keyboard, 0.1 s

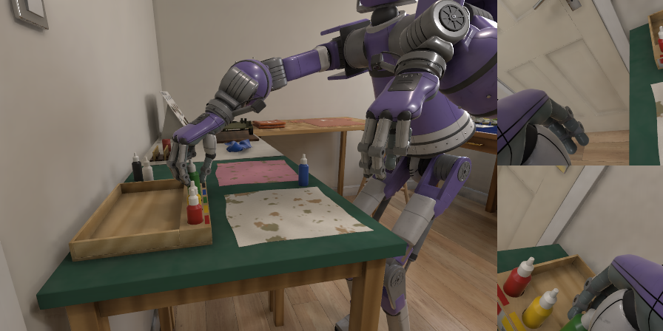R -120 173 545, -12 99 -8, -80 -14 -59, 20, tips 15 28 124, 24 63 125, 6 63 126, -11 43 56. L 202 117 406, 0 100 0, 73 0 69, 43, tips 15 -18 124, 24 -76 125, 6 -76 125, -10 -41 66. Base. Camera 259, -1 26 96, 100 3 0

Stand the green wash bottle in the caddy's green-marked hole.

R> d1 f5 s1 x15 L> x1
